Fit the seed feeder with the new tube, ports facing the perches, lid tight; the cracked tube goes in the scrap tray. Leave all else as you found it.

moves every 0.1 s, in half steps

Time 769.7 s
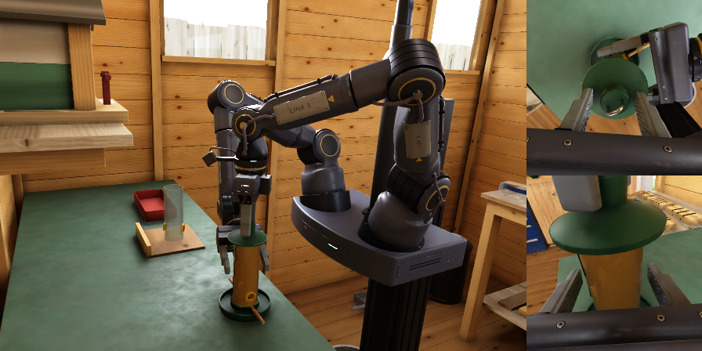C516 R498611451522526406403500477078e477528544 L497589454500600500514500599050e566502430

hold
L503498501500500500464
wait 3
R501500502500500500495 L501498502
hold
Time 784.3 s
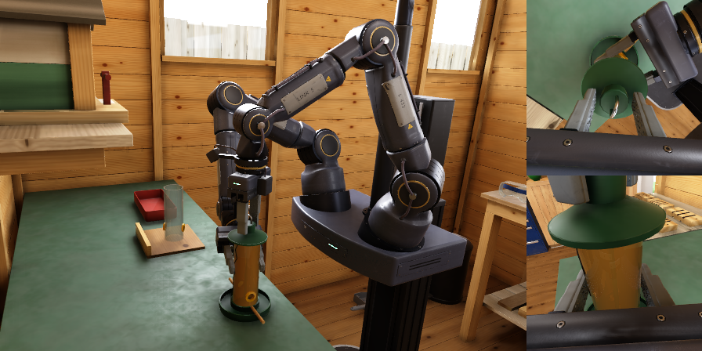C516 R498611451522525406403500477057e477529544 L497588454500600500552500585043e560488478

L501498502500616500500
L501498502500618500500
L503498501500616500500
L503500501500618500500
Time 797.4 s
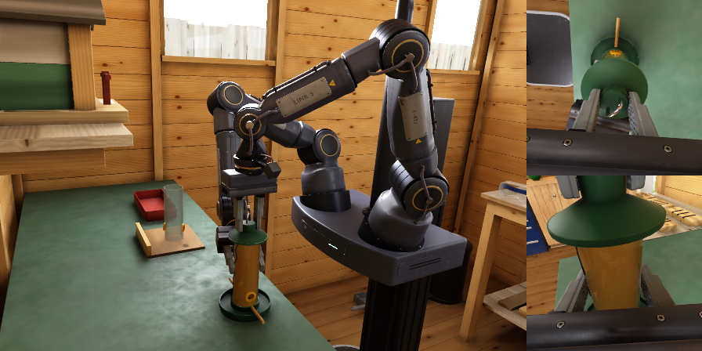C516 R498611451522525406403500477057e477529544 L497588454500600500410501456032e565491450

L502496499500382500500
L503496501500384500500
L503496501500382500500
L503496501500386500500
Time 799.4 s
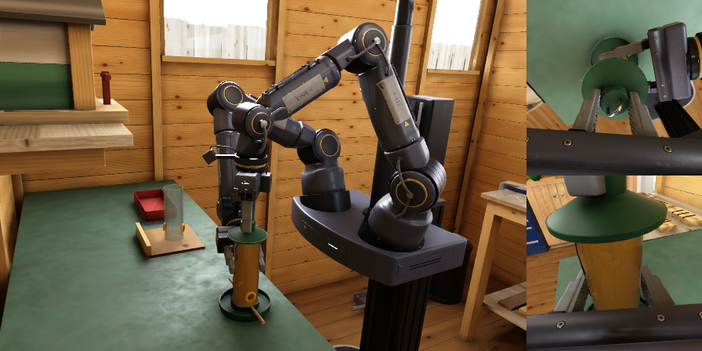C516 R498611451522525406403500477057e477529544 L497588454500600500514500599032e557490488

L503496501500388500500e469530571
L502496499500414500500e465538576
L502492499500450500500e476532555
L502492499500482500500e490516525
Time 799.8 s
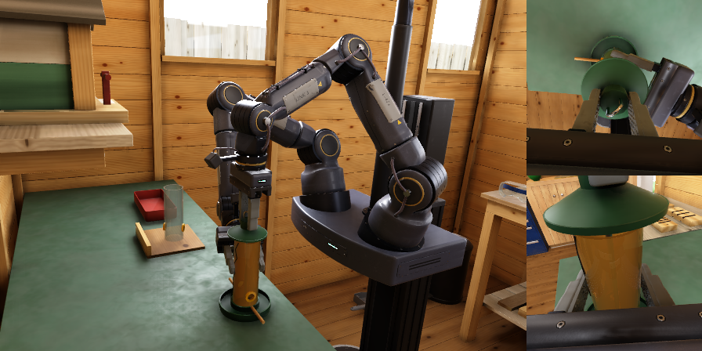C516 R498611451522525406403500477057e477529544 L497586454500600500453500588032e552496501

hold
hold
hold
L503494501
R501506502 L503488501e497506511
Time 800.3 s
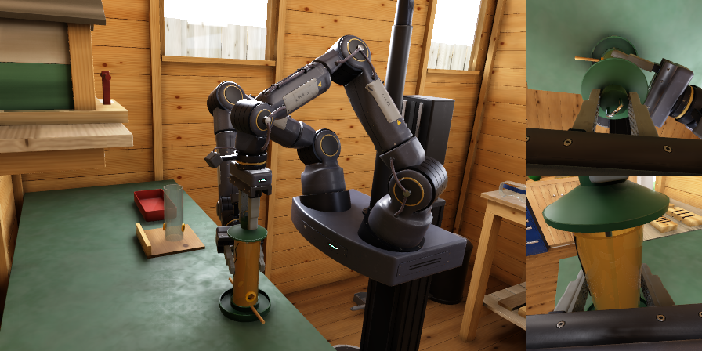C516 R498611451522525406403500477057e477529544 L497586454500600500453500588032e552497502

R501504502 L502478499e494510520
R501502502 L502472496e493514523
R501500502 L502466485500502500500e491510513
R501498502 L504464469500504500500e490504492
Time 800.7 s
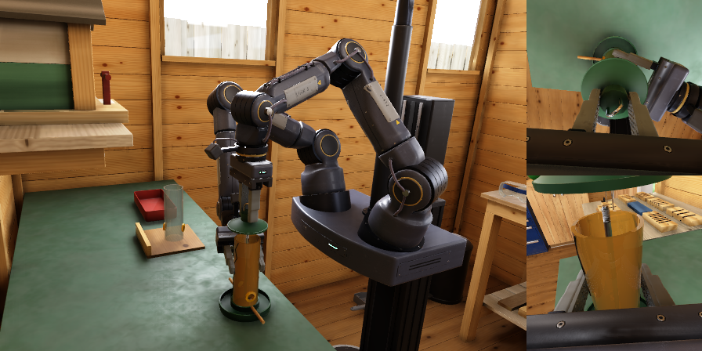C516 R498611451522525406403500477057e477528544 L497582454500600500453500588032e551499505

L504470443500506500500
R502494499 L508482422500508500500
R502480499 L509492400500512500500
R503462501 L508498391500514500500
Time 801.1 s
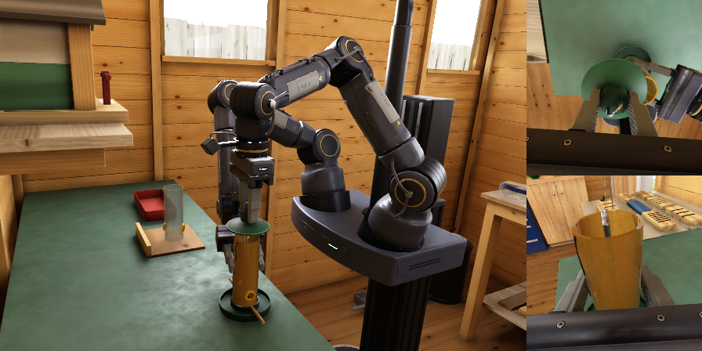C516 R497610451522526406403500477057e478527544 L497577438500600500459500591032e547498496

R503438501 L509502390500514500500
R503416501 L508502396498512501500
R503398501 L507502409498510501500
R504392500 L506500430498508501500
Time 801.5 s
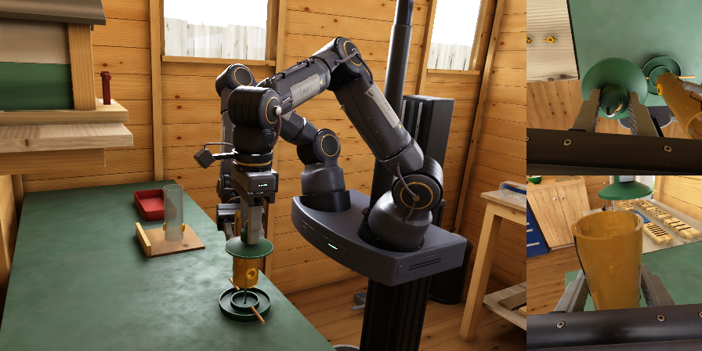C516 R497594451522526406403500477057e484514551 L499577417501600500467500594032e542500480

R503386501 L504500457500506500500
R503388501 L502500477
R503396501
R501410502
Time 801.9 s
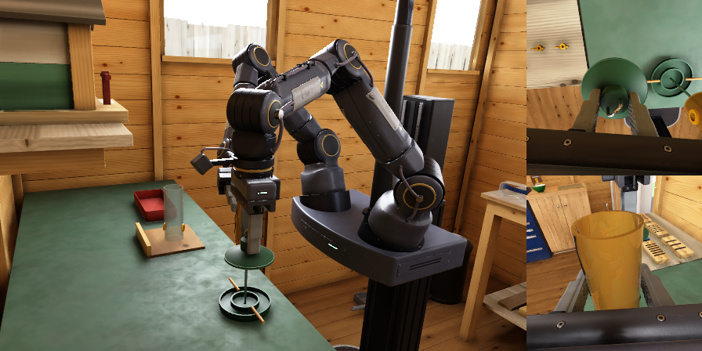C516 R498575451522526406403500477057e495501560 L499578410501600500470500595032e541501474

R501432502
R503454501
R500478500
hold
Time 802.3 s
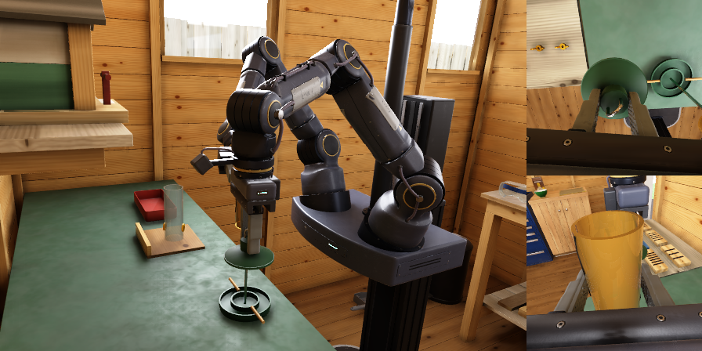C516 R498562451522526406403500477057e500496564 L499578410501600500470500595032e540501474

R501498502
hold
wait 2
R496500509504500502500
R488500522508500505500
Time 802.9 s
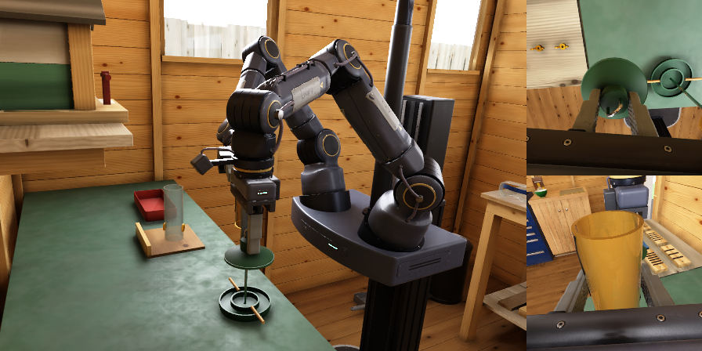C516 R497562451522527406403500477057e501496564 L499578410501600500470500595032e541501474

R477500543514500508500
R465500562520500509500
R454502581528500511500
R444502592532498513500
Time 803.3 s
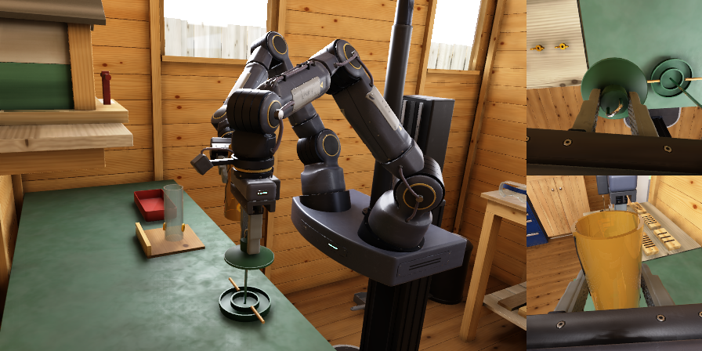C516 R490562463520540411403497477057e508491571 L499578411501600500469500595032e541501474

R439504599533498515500
R439504602533498515500
R439504602532498513500
R437502603532498513500
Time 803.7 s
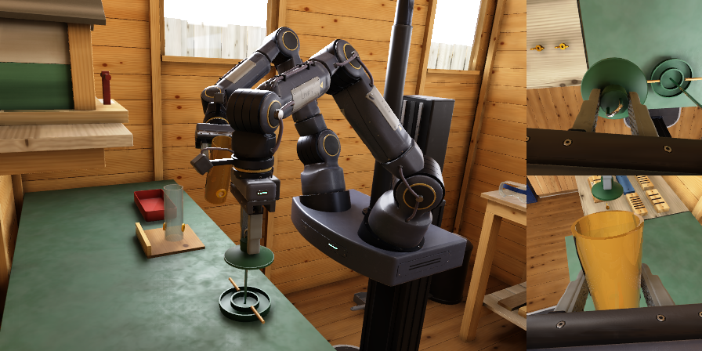C516 R477563483516561423404493475057e516488577 L499578411501600500469500595032e540501474

R440504601532498513500
R440504604532498513500
R440504604532496513500
R437506603532496513500
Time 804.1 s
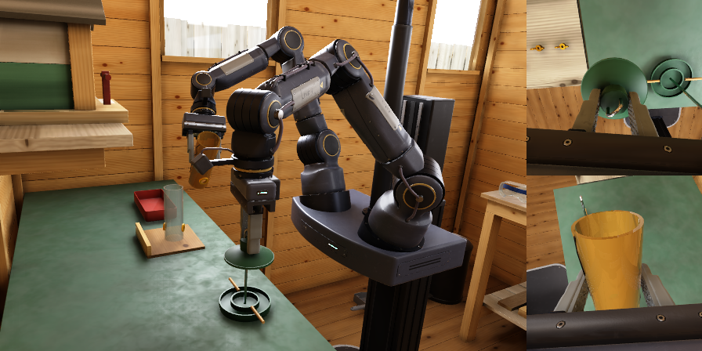C516 R465564505511578438405491471057e519487580 L499578411501600500470500595032e540501474

R439508602531496511500
R440510604532496510500
R440510601532496510500
R439510602532496510500
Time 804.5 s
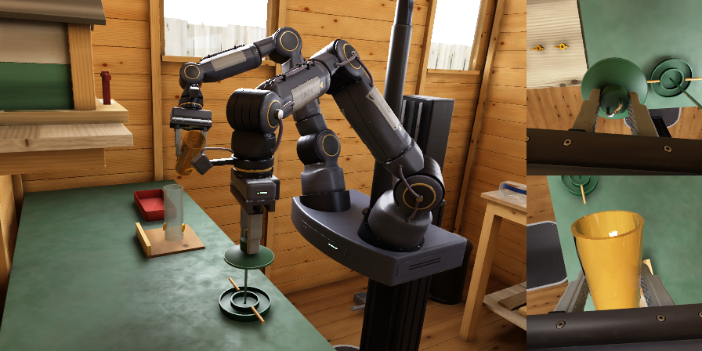C516 R452566526506590458406490467057e517488580 L499578411501600500470500595032e540501474

R440514601531496511500
R439518602532496510500
R442522600532496510500
R440524601532496510500
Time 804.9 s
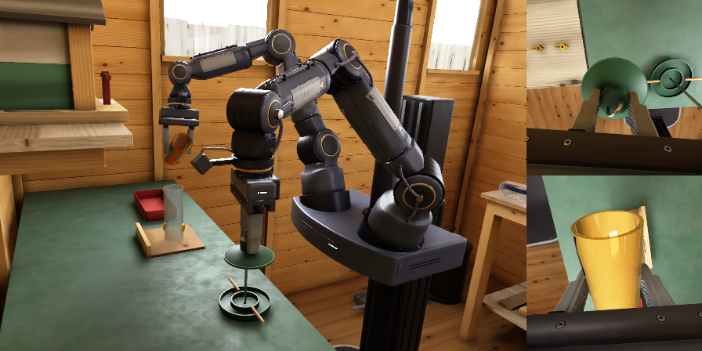C516 R439570547500598479408492463057e512490578 L499578411501600500469500595032e541501474

R443528597532494510500
R443532597532494510500
R444540596532496510500
R447550592531496509500
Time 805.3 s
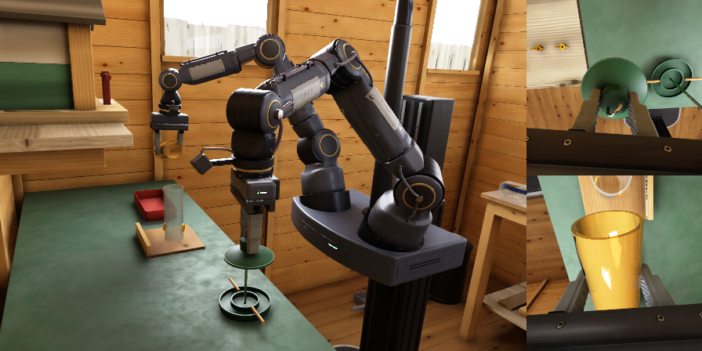C516 R427577567494600502409495458057e505493575 L499578411501600500469500595032e541501474

R451560585530496507500
R454566578528496506500
R458572573520498506500
R461580569513498506500
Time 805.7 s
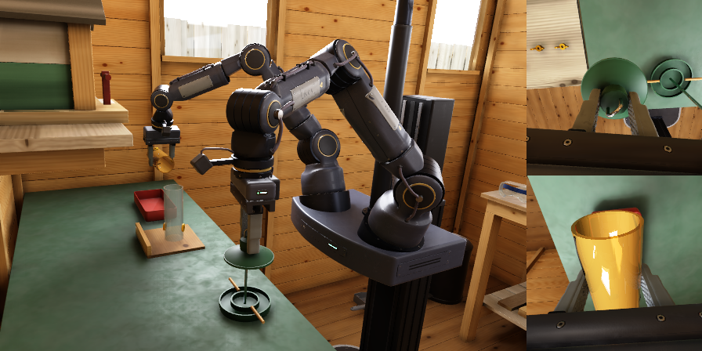C516 R417590584490597520410500455057e495500572 L499578411501600500469500595032e541501475

R464588560507500503500
R470592550
R475588539
R481580531
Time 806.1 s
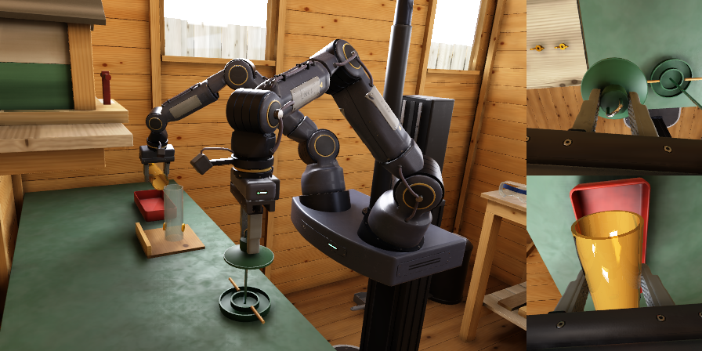C516 R411607594489597523411501455057e484512573 L499578411501600500469500595032e541501475

R488558519
R496538512
R499516506
hold
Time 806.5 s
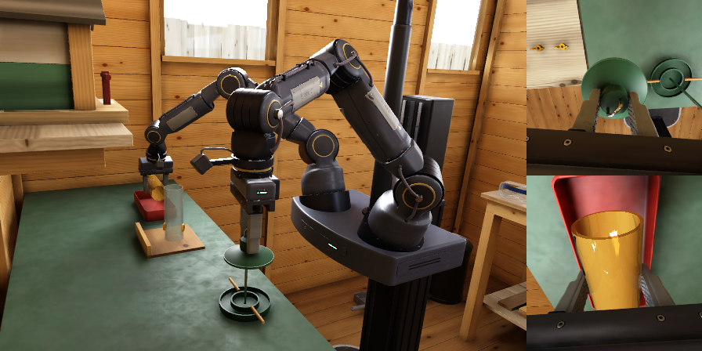C516 R408618599489597523411500455057e480518574 L499578411501600500469500595032e541501475

hold
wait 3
R503496498
hold
hold
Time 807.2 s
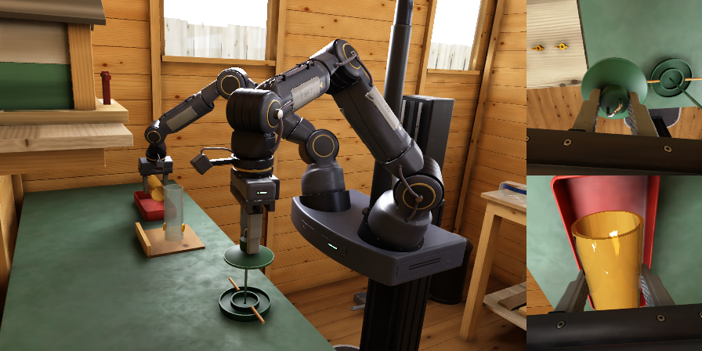C516 R408618598489597523411500455057e480518574 L499578411501600500470500595032e541501475

hold
R504502500
R504510500
R504524500
R502532499
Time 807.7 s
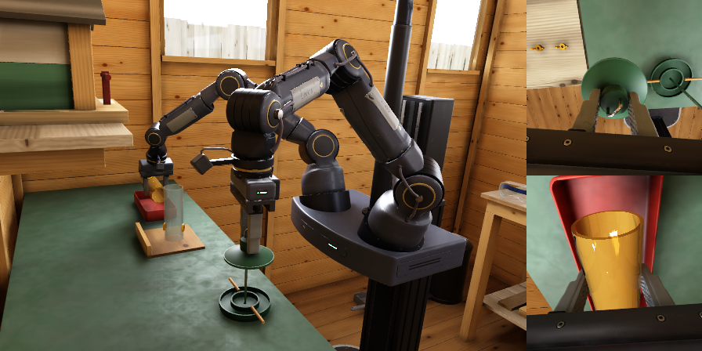C516 R409621598489597523411500455057e479519574 L499578411501600500469500595032e541501475

R502538499
R502538499
R502534499
R503526501
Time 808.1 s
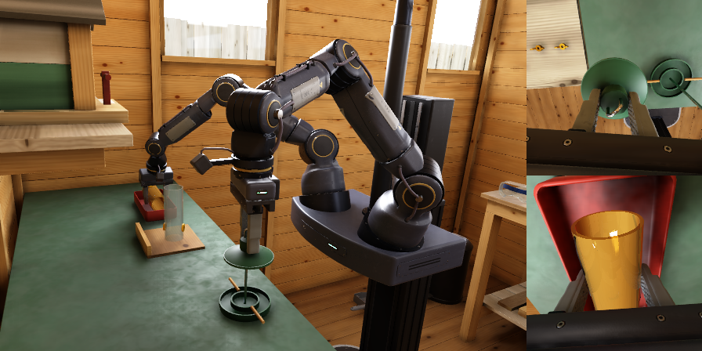C516 R409629598489597523410500455057e476523574 L499578411501600500470500595032e541501475

R503516501
R503510501501500502512
hold
hold
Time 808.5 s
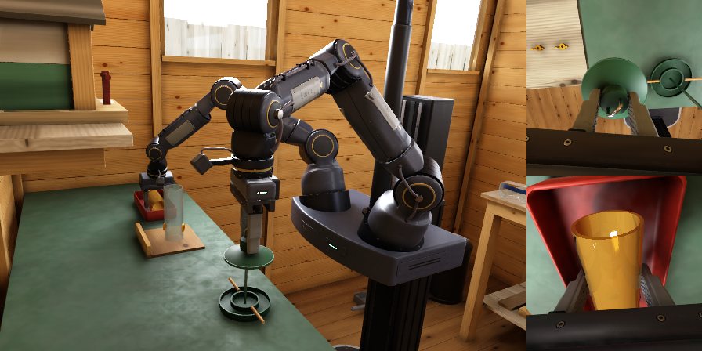C516 R409632599488597523410500455061e475525574 L499578411501600500469500595032e541501475

hold
hold
hold
hold
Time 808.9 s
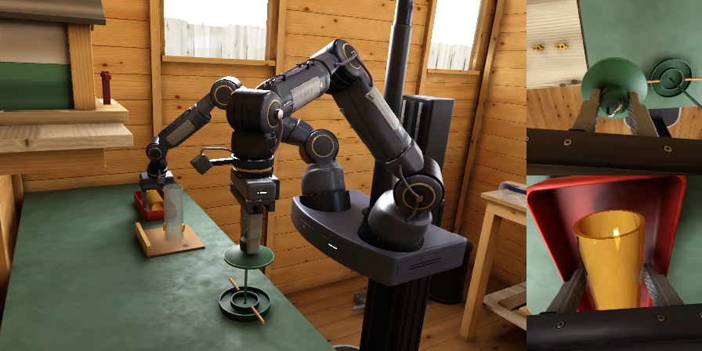C516 R409632599488597523411500455069e475525574 L499578411501600500469500595032e541501475

R503488498
R503478498
R503458498
R507444496498504501500
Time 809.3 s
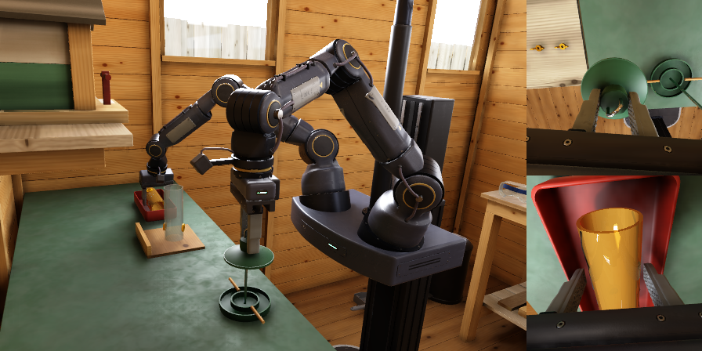C516 R409628598488597523410500455069e477523574 L499578411501600500469500595032e541501475

R511434488493510504500
R519436481491516508540
R526442474487522510540
R532448468484528512540
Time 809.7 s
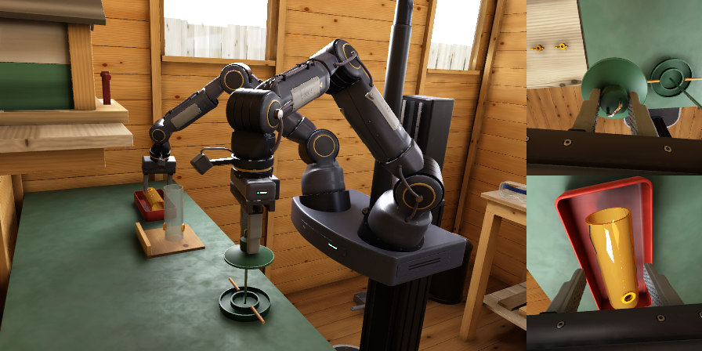C516 R412616595486597519407493465069e483512574 L499578411501600500469500595032e541501475

R535454466482532513540
R537458465482534513537
R541464460481534512500
R543470459481534512500
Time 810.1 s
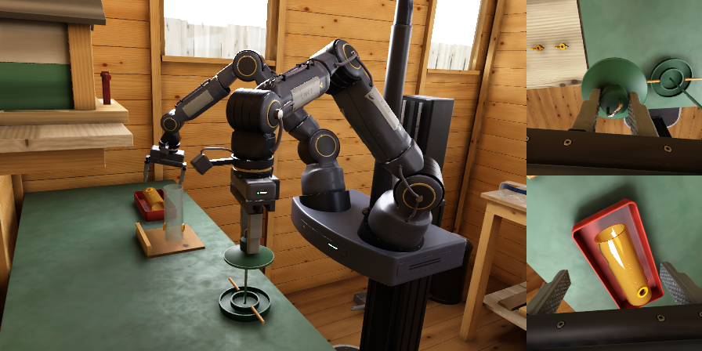C516 R419607588480597511402481489110e493502574 L499578411501600500469500595032e540501475

R543476456480532510500
R543480456479532508500
R547480454479532508500
R546480457479532508500
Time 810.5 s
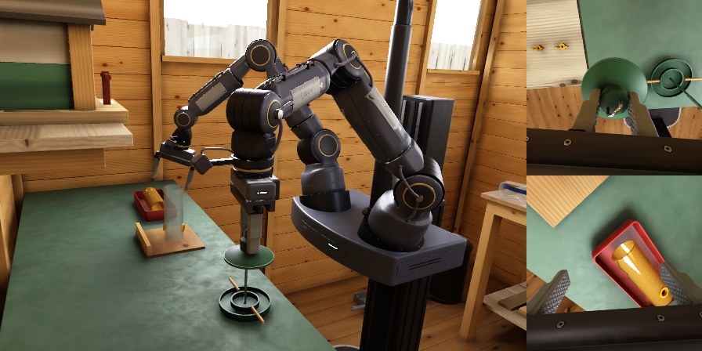C516 R426604580475597503404475512110e502495574 L499578411501600500470500595032e540501474

R547480454478532507500
R547480454476532508500
R547480454477532505500
R546480457477530505500
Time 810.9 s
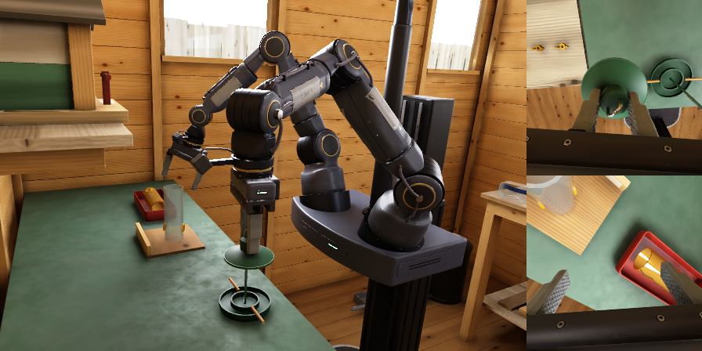C516 R437599569469595493412474541110e512489575 L499578411501600500470500595032e540501474

R547482454476530503500
R547480454476530503500
R545480455475530501500
R546480457475530501500
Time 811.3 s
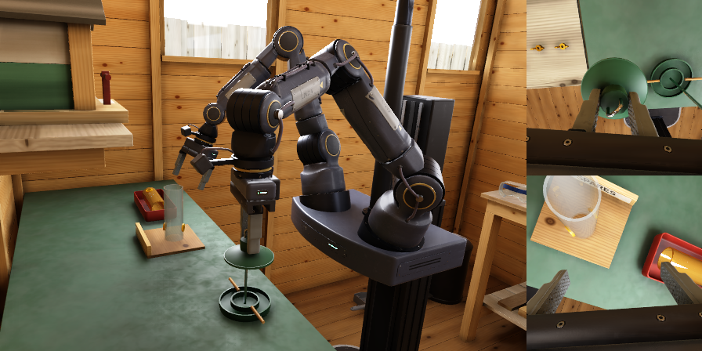C516 R446596560464592484424481562110e521486579 L499578411501600500469500595032e540501474

R546480457474530500500
R542482455474530500500
R525486454477526500500
R505492452481522500500
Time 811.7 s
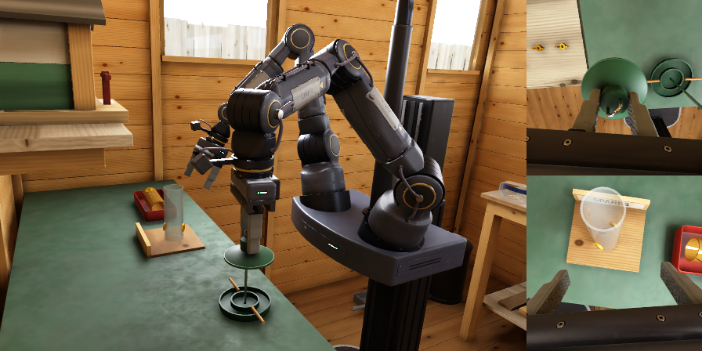C516 R453593551460588476439494579110e528484582 L499578411501600500470500595032e540501474

R478498453487514499500 L502498499
R461504456490510499500
R459506464
R469504477
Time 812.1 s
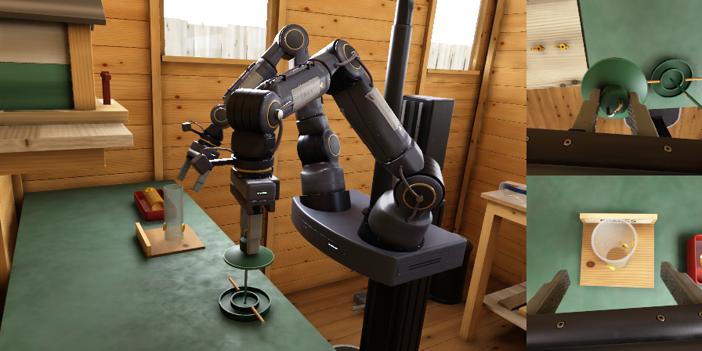C516 R447593542458587473446500584110e522485576 L499578410501600500470500595032e540501474

R484500489
hold
hold
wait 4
R501500502
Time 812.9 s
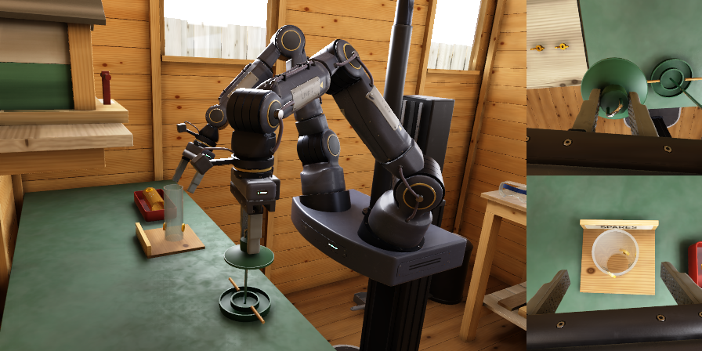C516 R444594541458587473446500584110e520486574 L499578410501600500469500595032e540501474

hold
hold
hold
R499504498
R495510496500500500468
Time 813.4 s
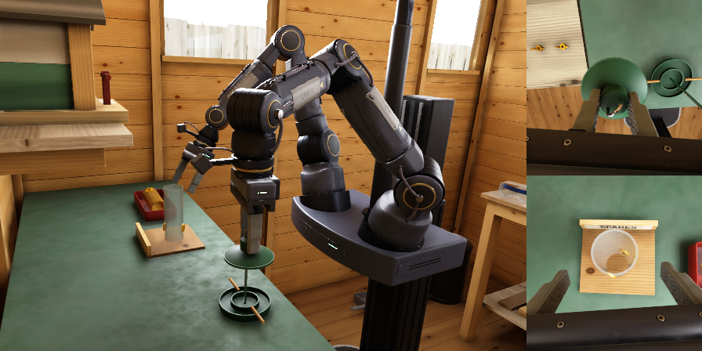C516 R444594541458587473446500584110e519486574 L499578410501600500470500595032e540501474

R487522491
R481530488
R477538486
R476536484
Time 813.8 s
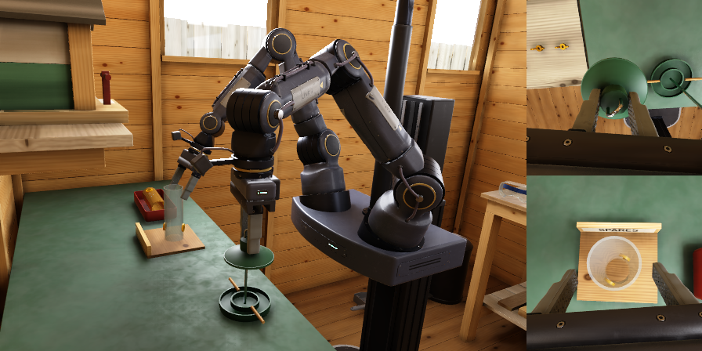C516 R440600538458587473446500584083e512489571 L499578410501600500469500595032e540501474

R479532485
R484522489
R490514492
R494506494
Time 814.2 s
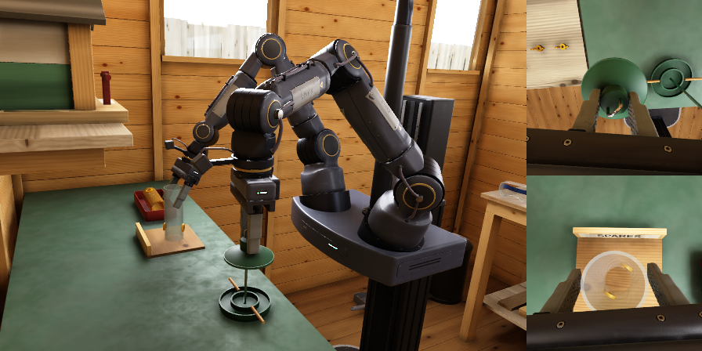C516 R436606536458587473446500584078e505493569 L499578410501600500470500595032e541501474

R496502498
hold
hold
R503498501500500500475
hold
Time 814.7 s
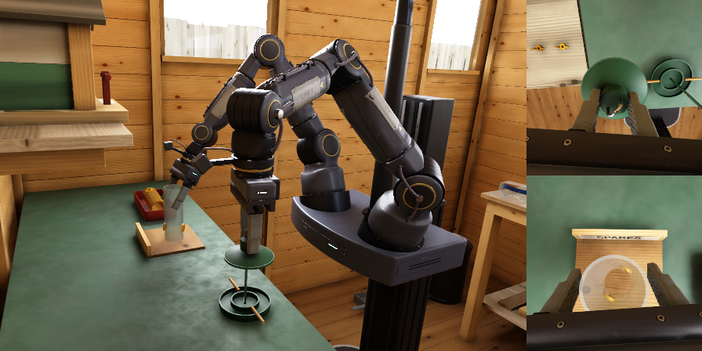C516 R435606536458587473446500584078e505493569 L499578410501600500469500595032e541501474

hold
hold
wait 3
R502498499500500500495
hold
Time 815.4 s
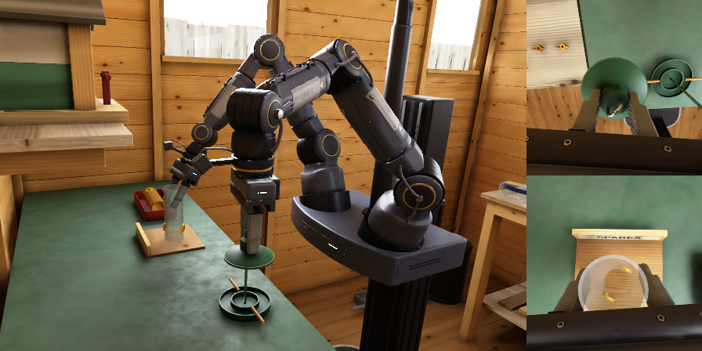C516 R435606536458587473446500584057e505493569 L499578410501600500470500595032e540501474

hold
R503490501
R503482501
R504468500500498500500
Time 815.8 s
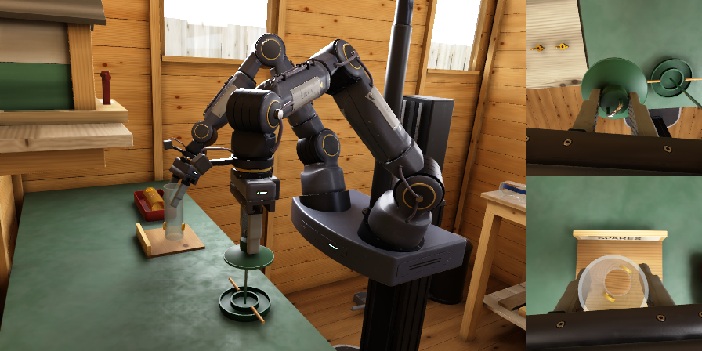C516 R435605535458587473446500584057e506492568 L499578410501600500470500595032e540501474

R507456496503496501500
R511450488504490500500
R520452478508482497500
R527460467510474496500
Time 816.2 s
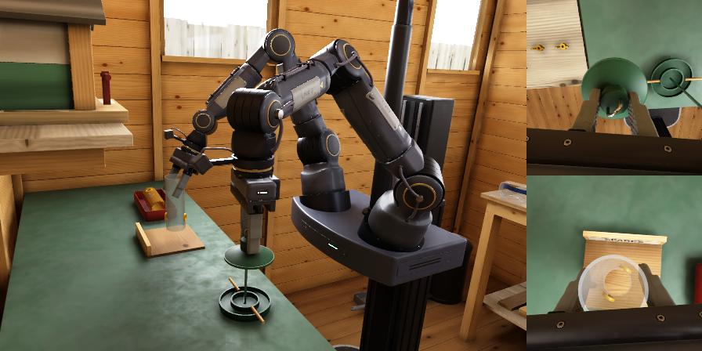C516 R437596533461588473440498580057e513489567 L499578410501600500469500595032e540501474

R532468461511468495500e518492496
R536474459513464494500e513494499
R536474459513464494500
R536474456511462495500
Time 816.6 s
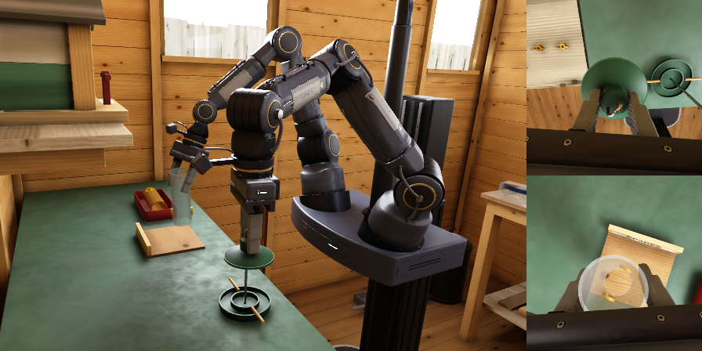C516 R444590525471592473422494563057e517487566 L499578410501600500470500595032e540501474

R538474455508462495500
R539474457508462495500
R539474457508462495500
R538474455508460495500
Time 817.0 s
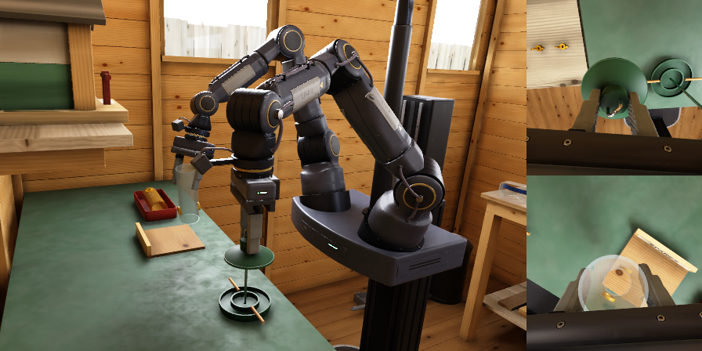C516 R451585516482594472408494539057e518486565 L499578410501600500470500595032e540501474

R537474458506462494500
R537474458504462495500
R536472456504462495500
R537474458503462493500
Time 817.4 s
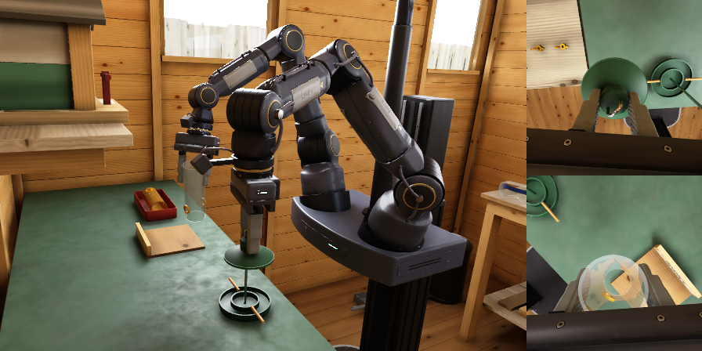C516 R457581508492596473401496516057e518486564 L499578410501600500469500595032e540501474

R537474458503462493500
R537474458501460494500
R538472455499460494500
R537472458499460494500
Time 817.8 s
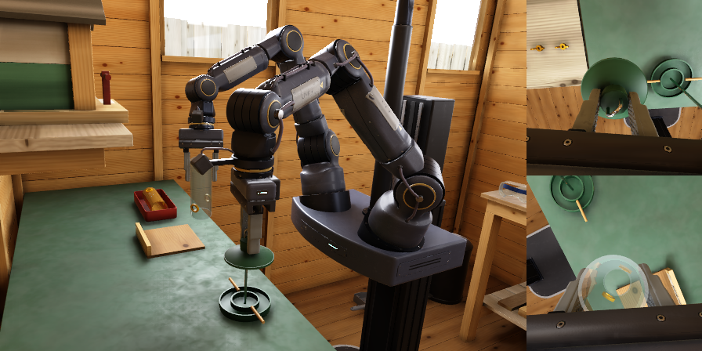C516 R466575497505596474401501484057e517487561 L499578410501600500470500595032e541501474

R536474459499462494500
R537474458496462493500
R539472457496462493500
R537472458494462494500
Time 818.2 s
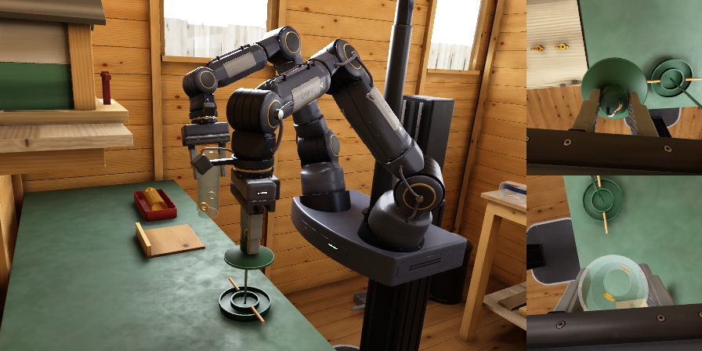C516 R473570489517595475409505459057e515488557 L499578410501600500469500595032e541501474

R537472458494462494500
R537472458493462493500
R537474458493462493500
R537472458490462492500
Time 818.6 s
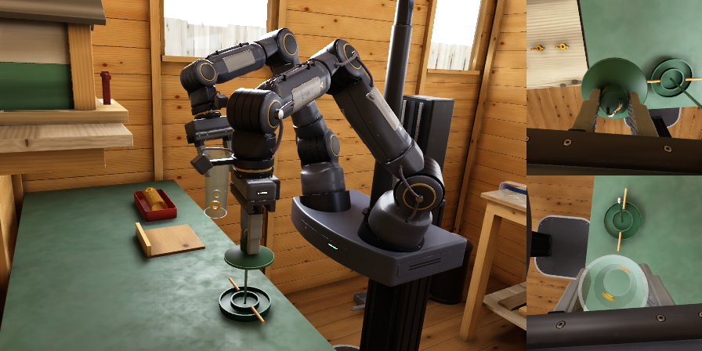C516 R480565480528593477424506435057e512490553 L499578410501600500469500595032e541501474

R537472458489462493500
R537472458489464493500
R536472459489464493500
R533474463489466493500
